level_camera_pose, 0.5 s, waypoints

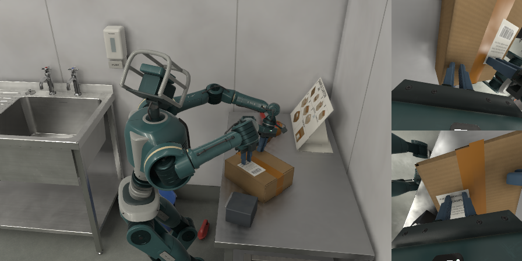R 219 1056 1470, 1 100 0, 78 -1 62, 26. L 300 1055 1562, -29 92 -28, -71 -40 -57, 11. Base. Camera 1174, -1 52 86, 100 2 0
R555764617501600500578499562026 L575764641471592472429460443011 B500500500

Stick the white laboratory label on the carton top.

R555755618501600501579499562026 L575758641471591472429459443013
